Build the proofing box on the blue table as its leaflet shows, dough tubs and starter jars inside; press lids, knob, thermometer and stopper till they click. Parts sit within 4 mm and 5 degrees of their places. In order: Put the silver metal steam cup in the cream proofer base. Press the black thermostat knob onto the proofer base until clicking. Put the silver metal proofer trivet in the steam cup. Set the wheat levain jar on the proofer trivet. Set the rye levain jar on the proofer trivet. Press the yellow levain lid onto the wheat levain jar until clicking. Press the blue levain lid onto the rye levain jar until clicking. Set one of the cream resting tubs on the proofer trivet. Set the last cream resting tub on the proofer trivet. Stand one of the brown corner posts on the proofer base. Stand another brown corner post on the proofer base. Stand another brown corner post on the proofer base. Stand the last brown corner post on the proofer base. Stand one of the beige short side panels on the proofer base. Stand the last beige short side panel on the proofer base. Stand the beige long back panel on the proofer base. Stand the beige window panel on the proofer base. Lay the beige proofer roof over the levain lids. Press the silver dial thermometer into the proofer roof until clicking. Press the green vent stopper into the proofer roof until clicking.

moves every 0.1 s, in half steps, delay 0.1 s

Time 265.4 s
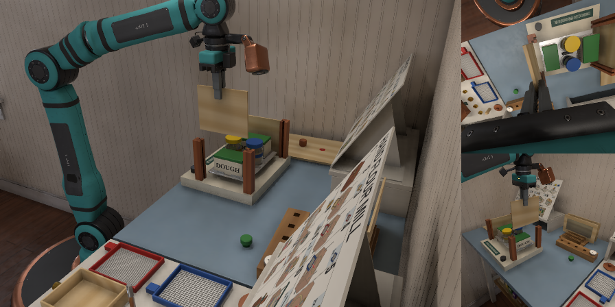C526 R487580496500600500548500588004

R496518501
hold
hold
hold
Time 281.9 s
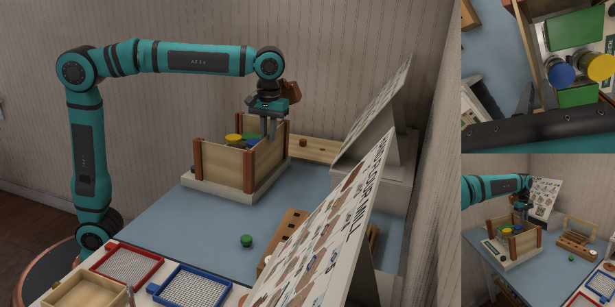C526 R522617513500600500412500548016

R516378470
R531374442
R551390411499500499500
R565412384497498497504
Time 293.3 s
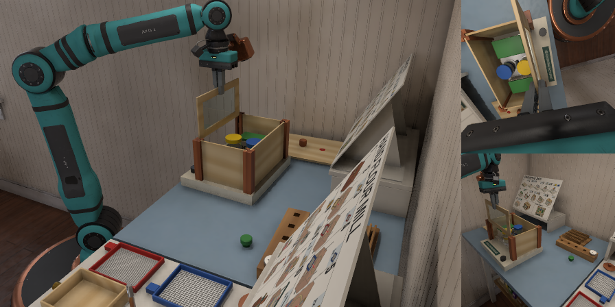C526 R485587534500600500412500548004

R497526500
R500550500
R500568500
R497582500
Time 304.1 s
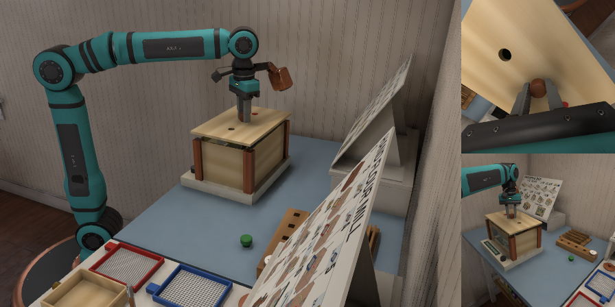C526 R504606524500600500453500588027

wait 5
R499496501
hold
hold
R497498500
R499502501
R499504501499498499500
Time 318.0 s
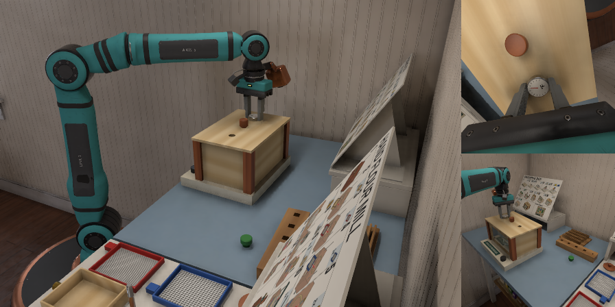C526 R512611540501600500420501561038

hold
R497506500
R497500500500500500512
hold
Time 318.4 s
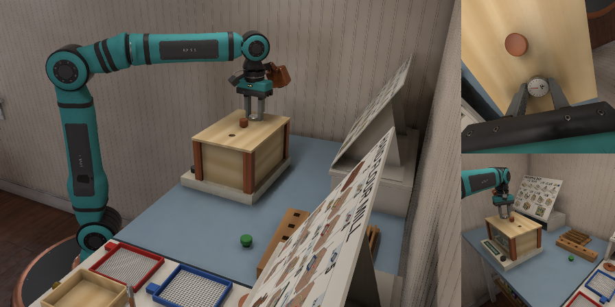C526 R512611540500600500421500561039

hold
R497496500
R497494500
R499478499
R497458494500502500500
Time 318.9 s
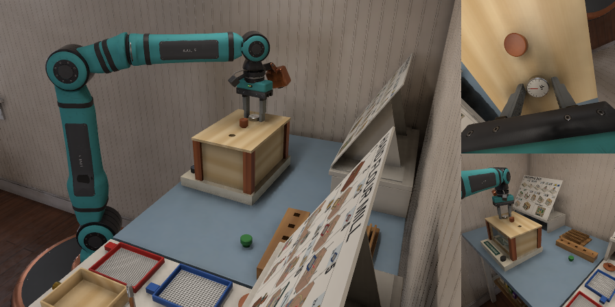C526 R512611540500600500421500561050

R496440469500506500500
R491434436500514500500
R489446392500524500500
R483462356500532500500
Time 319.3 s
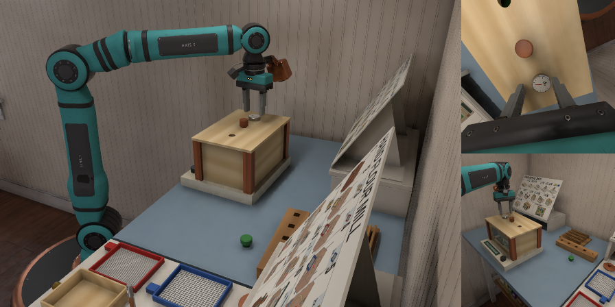C526 R512604536500600500422500563050

R482480333500540500500
R481494323500546500497
R482504322499550501500
R484510321497550500500
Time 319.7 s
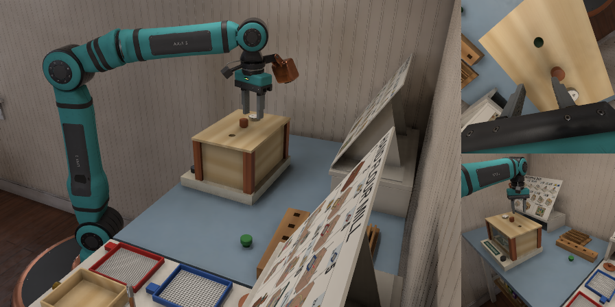C526 R510599512500600501437499578047

R484516321497552500500
R482522322497552500500
R482532325497552500500
R481544326497552500500
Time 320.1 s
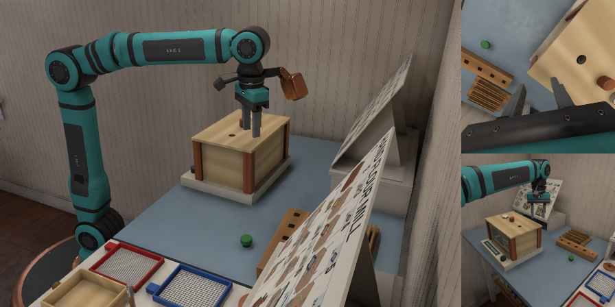C526 R508602483500600501462499592047

R482558331497550500500
R483576338499548501500
R482596355499542501500
R485618373499538501500
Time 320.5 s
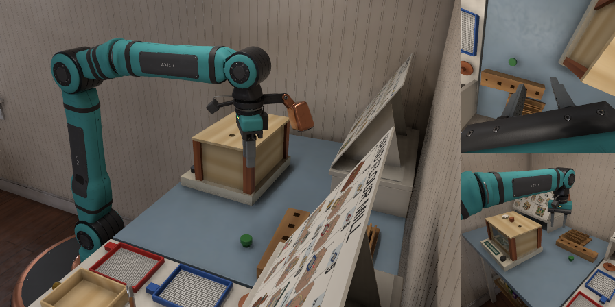C526 R505610455501600501490499599047

R488632406497530500500
R491636436497524500500
R493616466497516500500
R495586486
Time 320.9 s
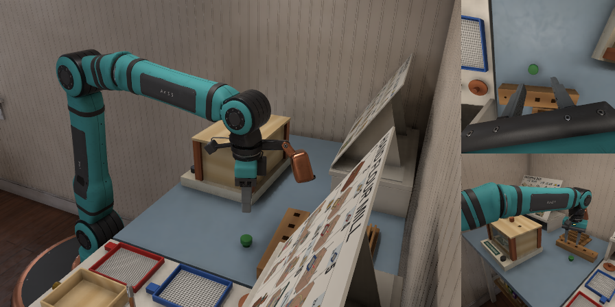C526 R504633437500600501510499600047

R497550497497504500500
R499524501
hold
hold
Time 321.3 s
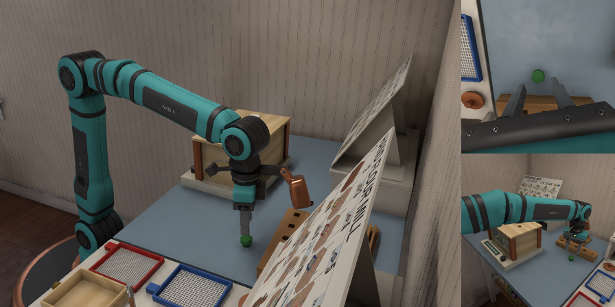C526 R503642435500600500513500599047

R499498501
hold
R499504501
R499516501
R499532501
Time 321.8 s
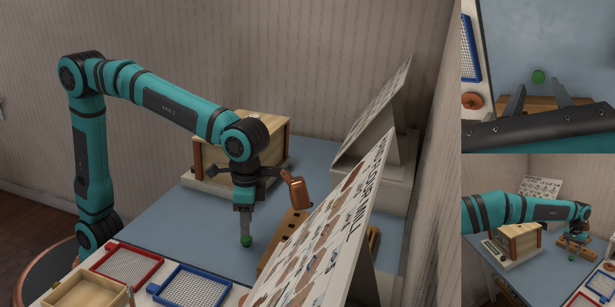C526 R503643435500600500513500599047

R499544501
R499546501
R497538503
R497522503
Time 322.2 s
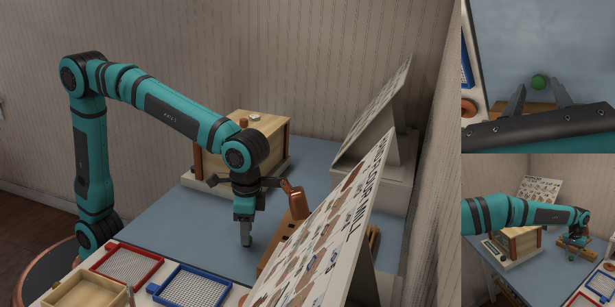C526 R503650435500600500513500599047

R497510503
hold
hold
R500498503500500500460
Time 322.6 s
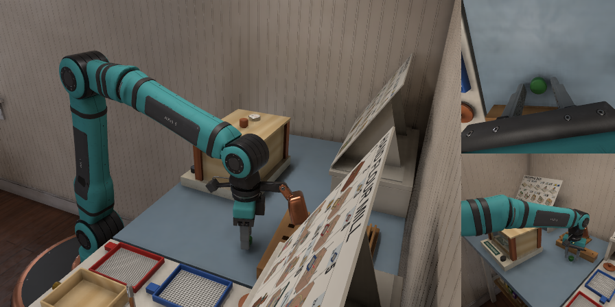C526 R503652435500600500513500599047

R500498503500500500460
R499498501500500500460
R499496501500500500471
hold
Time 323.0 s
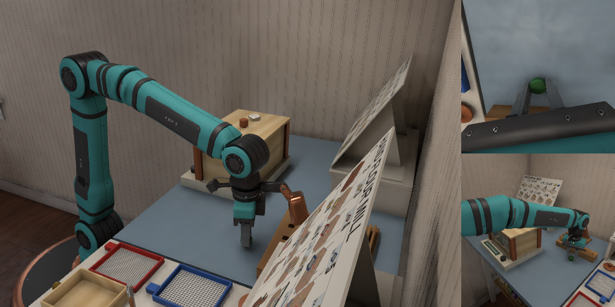C526 R503652435500600500513500599028

hold
R497490503
R497480503
R497468503
R499462501
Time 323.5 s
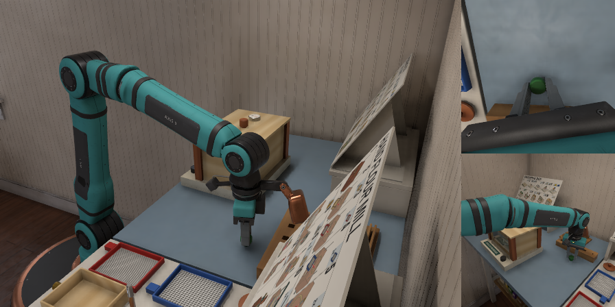C526 R503651435500600500513500599028

R499466501
hold
hold
hold
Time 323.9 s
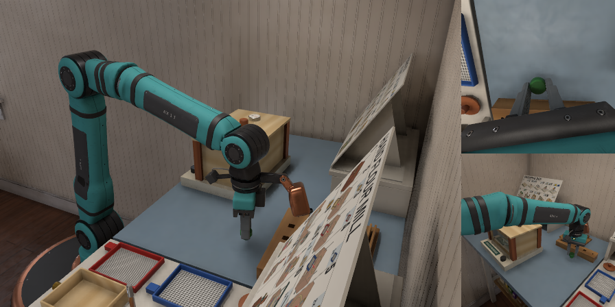C526 R503646435500600500513500599028

hold
R500480503
R498460504
R497426508
R496398514
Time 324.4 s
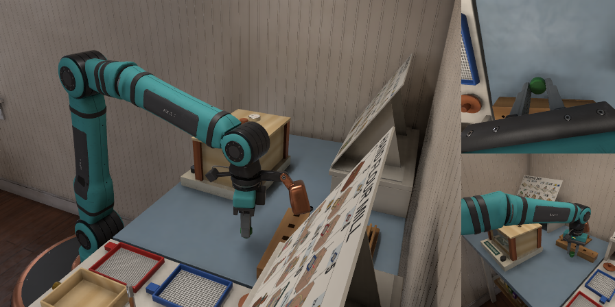C526 R503644435500600500513500599028

R496370528
R494356544
R491352568
R486358588
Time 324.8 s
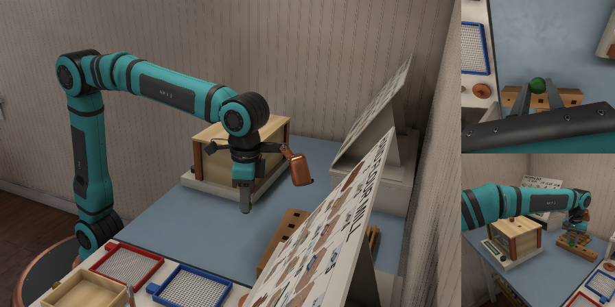C526 R503626439500600500513500599028

R484376611
R481394628
R481416643
R479434653
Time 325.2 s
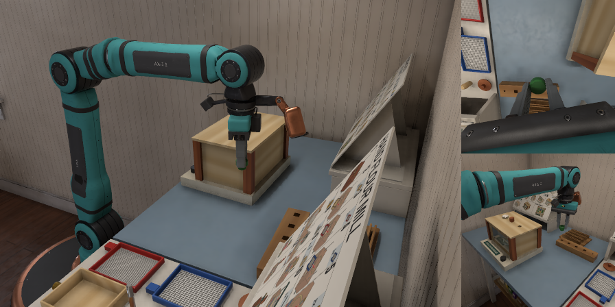C526 R501605455500600499513501599028

R479452662
R479468665
R479484665
R479500659
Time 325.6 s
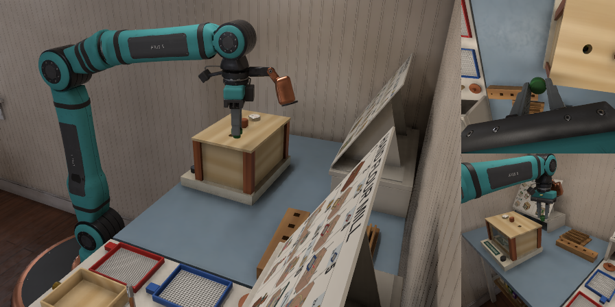C526 R498596480500600499513501599028

R482522638
R485544608
R491556568
R494556535
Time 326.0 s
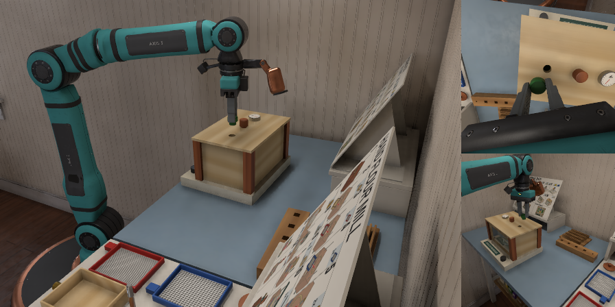C526 R495598503500600499513501599028

R496538514
hold
R497504500
hold
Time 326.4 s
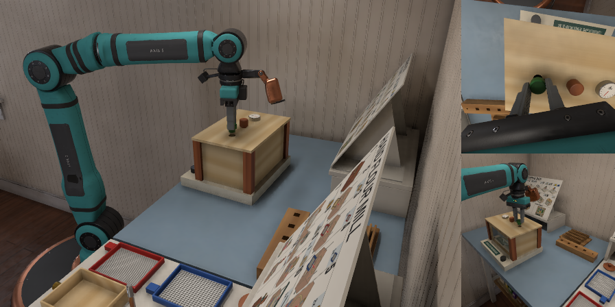C526 R494605508500600500513500599028

hold
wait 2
R497500500
hold
hold
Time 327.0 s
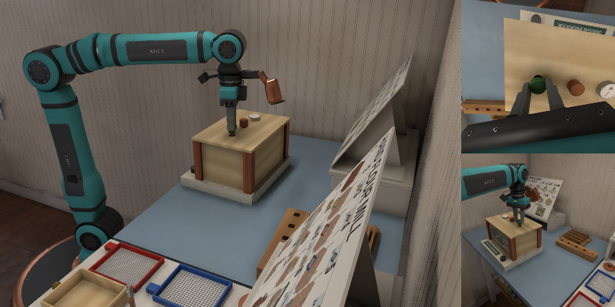C526 R494606507500600500513500599028

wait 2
R499500499
R500504500
R499508501
R499512501
R497512500
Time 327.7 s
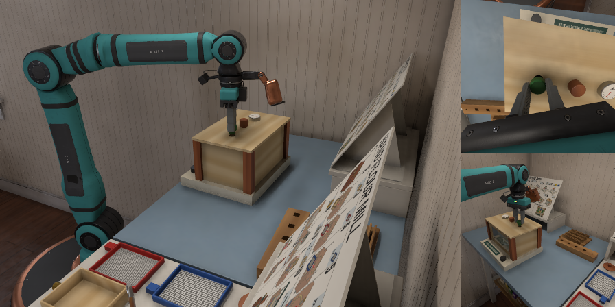C526 R495606507500600500513500599028

R497512500
R497512500
R499512501
R497514500
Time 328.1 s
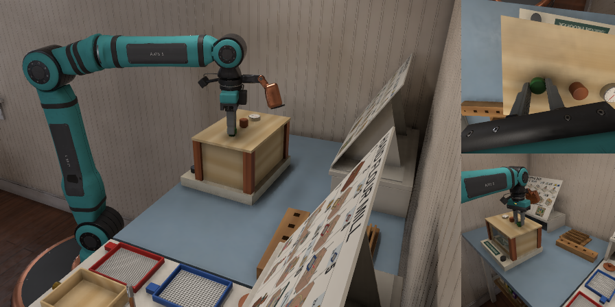C526 R494609507500600500513500599028

R497514500
R497514500
R497514500
R499518501
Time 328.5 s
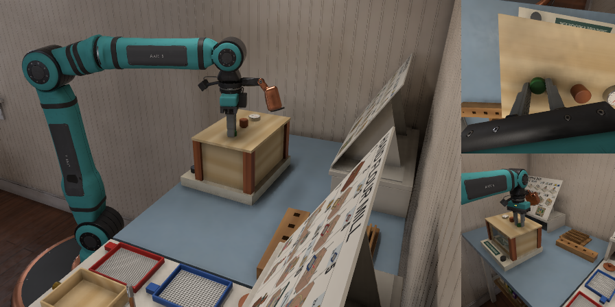C526 R494611507500600500513500599028

hold
hold
hold
R499508499
R499502499500500500512
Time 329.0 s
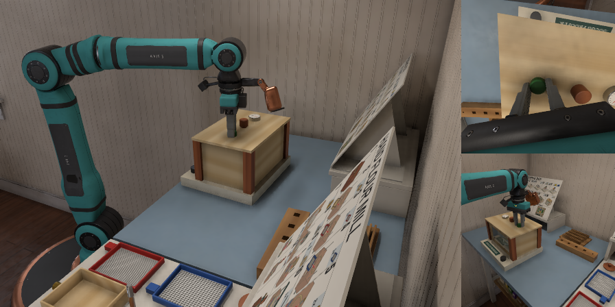C526 R494611507501600500513500599028

hold
R497500500
hold
hold
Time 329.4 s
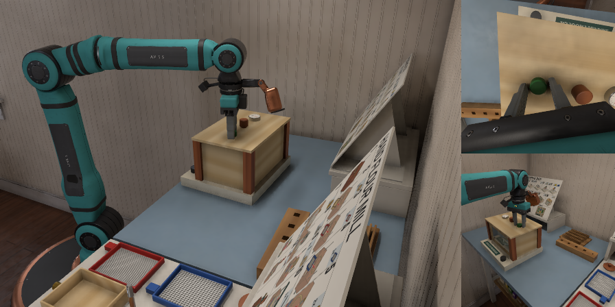C526 R495611507500600500513500599040

R499486501
R499476501500500500536
R499454501
R497434500500500500540
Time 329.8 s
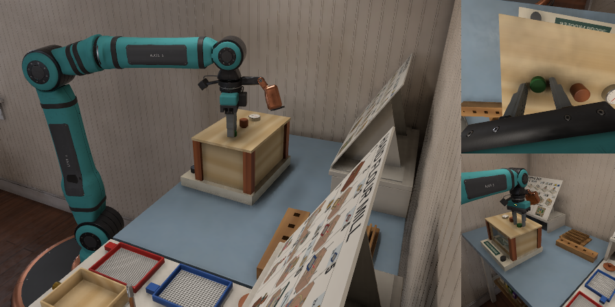C526 R494609507500600500513500599053

R497412500500500500526
R497400500
R497400500
R499408501
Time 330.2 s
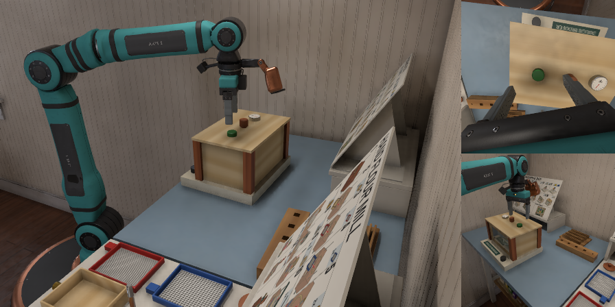C526 R494596507500600500513500599090

R499428501
R499448501
R497470500
hold
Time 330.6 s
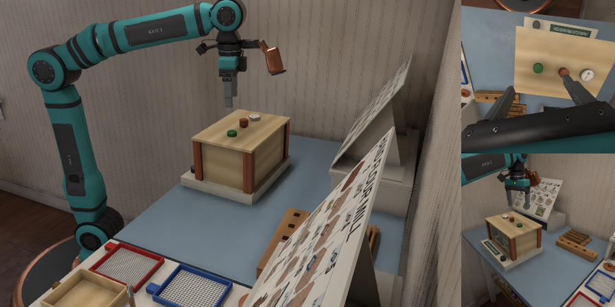C526 R495584507500600500513500599090

hold
hold
hold
hold
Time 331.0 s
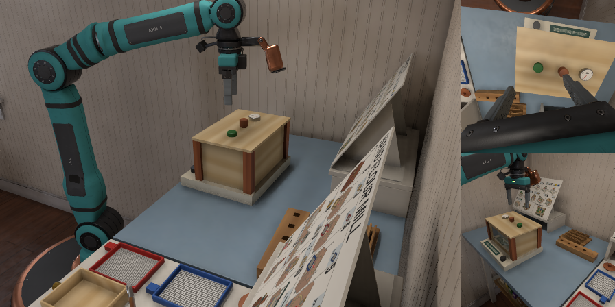C526 R494583507500600500513500599090

hold
hold
hold
hold
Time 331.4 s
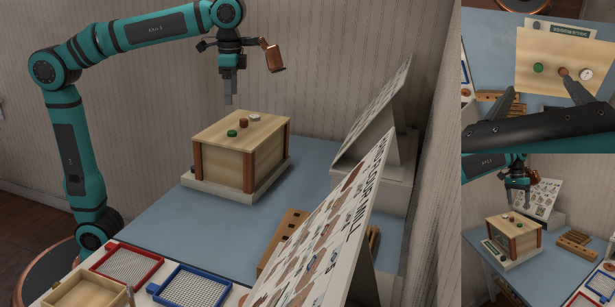C526 R494583507500600500513500599090

hold
hold
hold
hold
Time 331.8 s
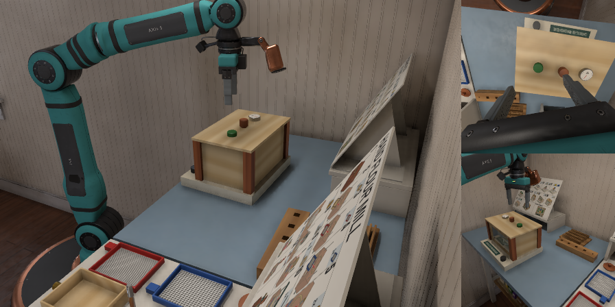C526 R494583507500600500513500599090

done
